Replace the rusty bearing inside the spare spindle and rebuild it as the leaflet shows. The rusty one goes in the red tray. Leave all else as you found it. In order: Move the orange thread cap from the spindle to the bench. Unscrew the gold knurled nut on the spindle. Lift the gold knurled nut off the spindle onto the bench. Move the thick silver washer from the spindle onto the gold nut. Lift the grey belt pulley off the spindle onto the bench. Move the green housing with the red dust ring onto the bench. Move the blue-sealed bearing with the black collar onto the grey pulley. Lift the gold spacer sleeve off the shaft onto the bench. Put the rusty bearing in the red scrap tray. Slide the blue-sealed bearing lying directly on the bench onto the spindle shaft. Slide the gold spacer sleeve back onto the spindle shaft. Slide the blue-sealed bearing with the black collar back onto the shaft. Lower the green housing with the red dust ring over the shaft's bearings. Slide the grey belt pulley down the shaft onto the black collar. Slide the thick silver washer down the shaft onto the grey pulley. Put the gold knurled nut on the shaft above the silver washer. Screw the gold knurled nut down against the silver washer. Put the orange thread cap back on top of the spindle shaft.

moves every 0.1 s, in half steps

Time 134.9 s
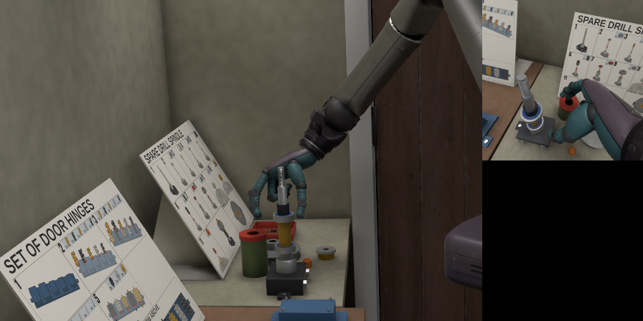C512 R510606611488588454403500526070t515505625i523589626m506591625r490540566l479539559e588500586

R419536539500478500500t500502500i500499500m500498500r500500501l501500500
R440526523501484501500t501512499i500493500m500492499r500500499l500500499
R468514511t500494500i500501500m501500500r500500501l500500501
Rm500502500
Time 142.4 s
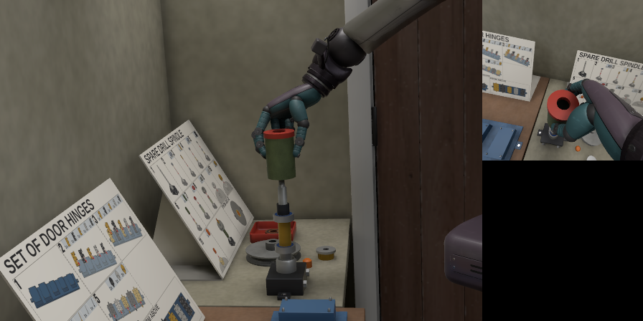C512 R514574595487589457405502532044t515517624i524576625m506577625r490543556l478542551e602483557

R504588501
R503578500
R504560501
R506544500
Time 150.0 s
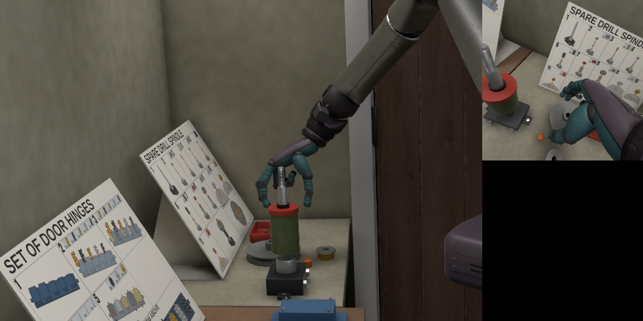C512 R515605627496597475402501520069t515505624i524589625m507589625r490541566l478539560e587499584

R464572555537470496500
R467588549535470498500
R473584540530474501500
R481568529521480501500
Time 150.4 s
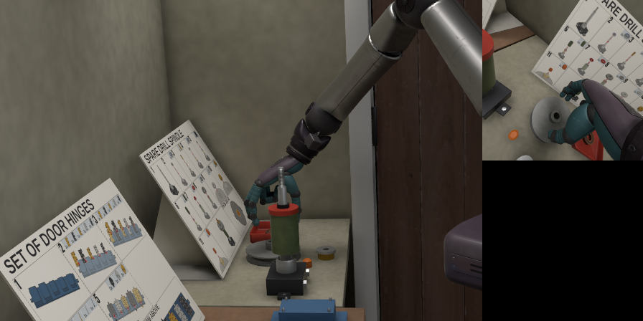C512 R510618636500600494400500503069t515505624i524589625m507589625r490541566l478539560e580508591

R491542519513488501500
R496520507507494501500
hold
hold
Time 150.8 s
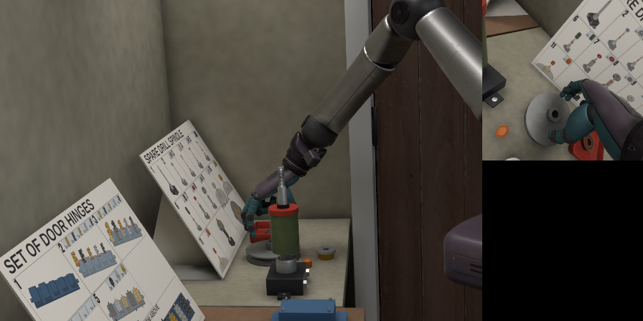C512 R508624639500600500400500498069t515505624i524589625m507589625r490541566l478539560e579512595

hold
R503512500t500507500i500493500m500494500
R503526500t500513500i500487500m500488500
R501536499t500506500i500493500m500492500
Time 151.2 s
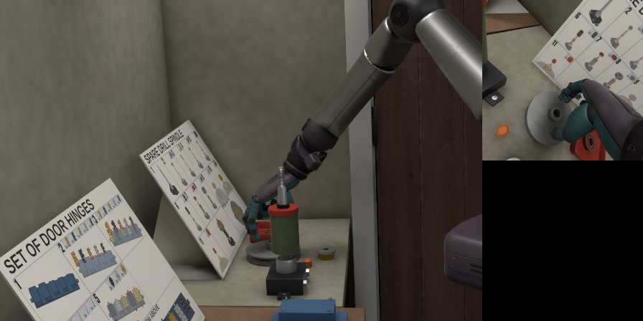C512 R508627639500600500400500498051t515513624i524579625m507581626r490541566l478539560e579513596

R501538499t500512499i499495500m499495499r500500499l501500499
R501526499t500503500i500498500m500497500r500499501l501500500
Rt500503500i500497500m500497500r500499501
Rt501518496i499488498m500488497r500500498l500500498
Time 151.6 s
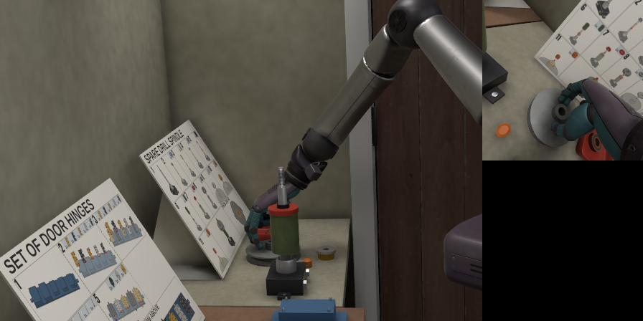C512 R508631639500600500400500498042t515519624i524576625m507576625r490540566l479539560e579516598

Rt500501500i500499500m500499500r500501500l499500500
Rt500495501r500500501l500500501
Rt499489502i501506501l500500501
Rt500495500
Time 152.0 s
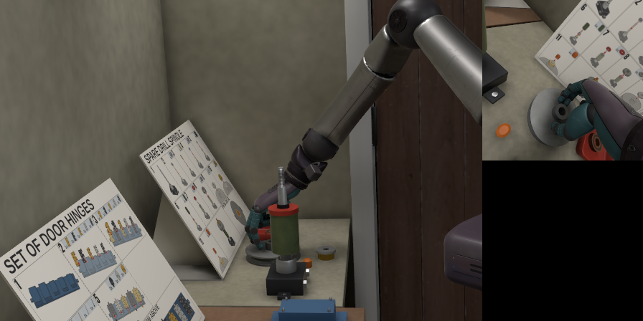C512 R508631639500600500400500498043t515518625i524576625m507576625r490540566l478539560e579516598

Rt500506500i500494500m500494500
Rt500514500i500488500m500488500
Ri500488500m500489500
Rt500506499i500498499m500498499r500500499
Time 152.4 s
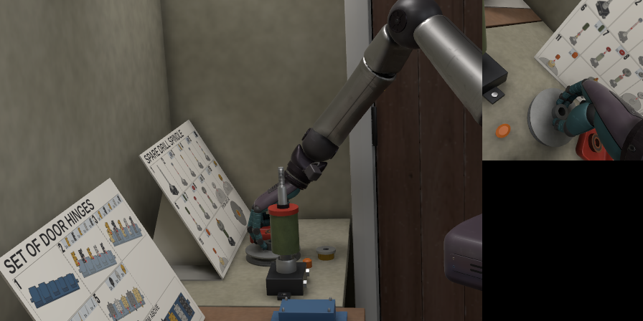C512 R508631639500600500400500498026t515526625i524567626m507568626r490540566l478539560e579516598

Rt501512496i499496498m499495497r500500497l501500497
Rt502521492i498492497m499491495
Rt502522492i498490497m499489495r500500497
Rt503523493i498488497m500487496r500500497l501500497
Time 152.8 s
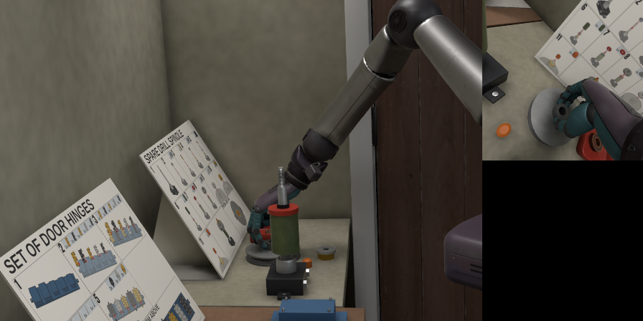C512 R508631639500600500400500498023t515529623i523567625m506568624r490540563l479539557e579516598

R500496500t503523493m500487496r500500497
Rt503523492r500500497
Rr500500497l500500498
R503488500
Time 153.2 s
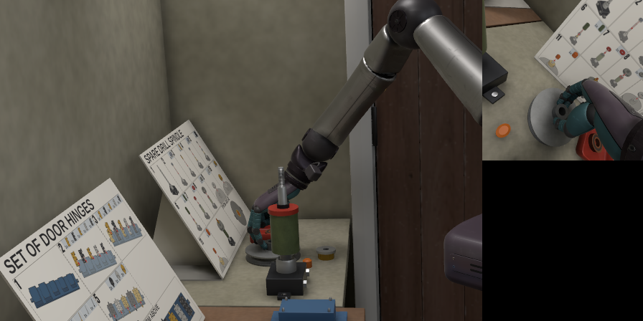C512 R508631639500600500400500498023t515528624i523566625m506567625r491540559l479539553e579516598

R503478500
R501460499t502525491i499487496m500487495r500501498l500501499
R501440496
R503418491i498487496l500501499e502456458
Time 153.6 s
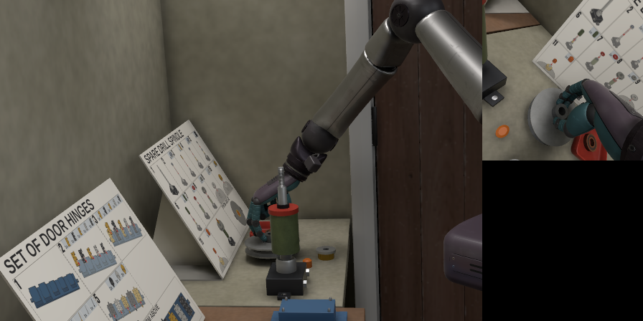C512 R508625639500600500400500498023t515528624i524566625m506567625r491540557l479540552e579514596

R505402486r499501499l500501499
R505384477
R505372469
R506362462r500502499l500501499
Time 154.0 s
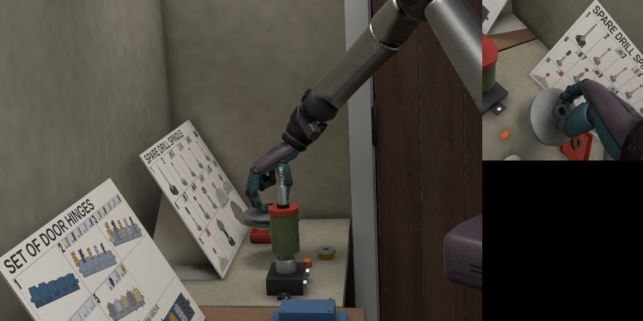C512 R509607635500600500400500498023t515528624i524566625m506567625r490541556l478541551e582504587

R509358456
R509356450
R509358447
R510362440
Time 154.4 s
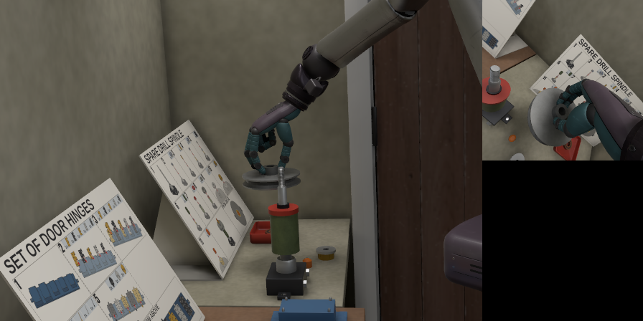C512 R510584627500600500400500498023t515528624i524566625m506567625r490543556l478542551e588493573

R511368430
R514384416
R516406402
R517440395
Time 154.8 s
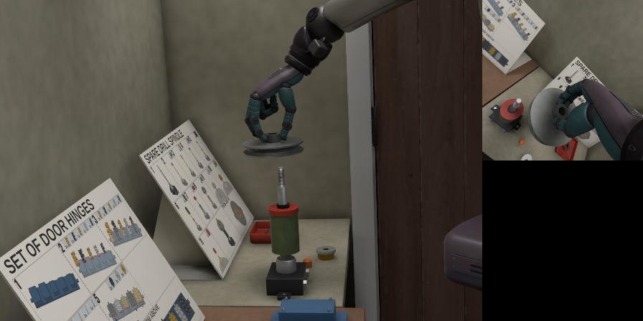C512 R511566613500600500400500498023t515528624i524566625m506567625r490543556l478542551e597485560

R516468396
R514494411
R512506426
R510512446
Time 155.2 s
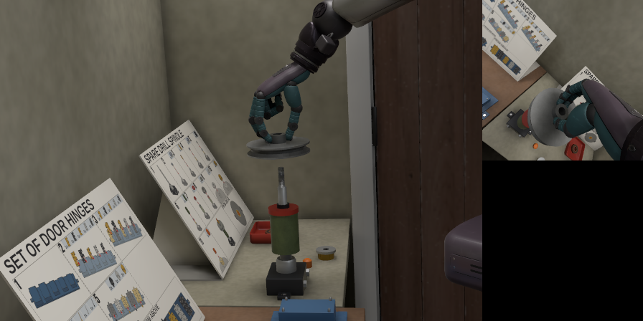C512 R513565598500600500400500498023t515528624i524566625m506567625r490543556l478542551e604482550

R508508460
R505504477
hold
hold
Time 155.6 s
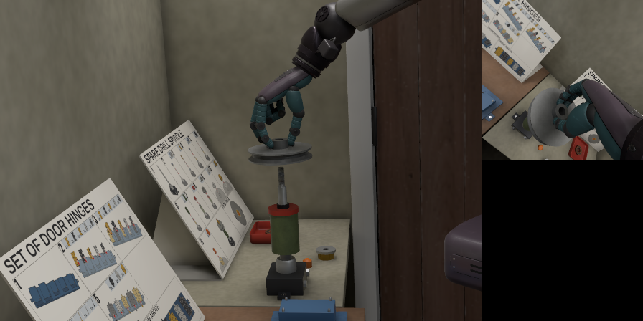C512 R514567595500600500400500498023t515528624i524566625m506567625r490543556l478542551e606481548

hold
hold
R504502498
R504512498
